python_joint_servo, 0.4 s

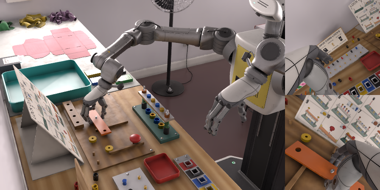R joints 77 59 -75 78 -107 53 -138, 752 -238 18, -2 7 -100, 100 1 -2, 42, tips 14 20 134, 25 78 135, 7 77 135, -11 44 71. L joints 76 93 -38 134 90 -87 63, 518 319 296, 0 0 -100, -100 0 0, 104, tips 9 10 133, 25 -112 135, 7 -113 135, -11 -113 131. Torso joints 572. Base. Camera 1088 926 882, -37 -76 -53, -90 44 0
right.servo_j([1.343, 1.038, -1.311, 1.361, -1.864, 0.921, -2.404])
right.gripper.move(0.042)
right.move_thumb(0.014, 0.020, 0.134)
right.move_index(0.025, 0.078, 0.135)
right.move_middle(0.007, 0.077, 0.135)
right.move_ring(-0.011, 0.044, 0.071)
left.servo_j([1.327, 1.618, -0.666, 2.335, 1.576, -1.525, 1.102])
left.gripper.move(0.104)
left.move_thumb(0.009, 0.010, 0.133)
left.move_index(0.025, -0.112, 0.135)
left.move_middle(0.007, -0.113, 0.135)
left.move_ring(-0.011, -0.113, 0.131)
torso.move(0.572)
base.move(0.000, 0.000, 0.000)

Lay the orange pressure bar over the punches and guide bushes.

right.servo_j([1.356, 1.047, -1.306, 1.369, -1.853, 0.936, -2.409])
right.gripper.move(0.024)
right.move_thumb(0.017, 0.050, 0.127)
right.move_index(0.024, 0.062, 0.132)
right.move_middle(0.007, 0.062, 0.131)
right.move_ring(-0.011, 0.044, 0.066)
left.servo_j([1.327, 1.620, -0.665, 2.336, 1.577, -1.524, 1.102])
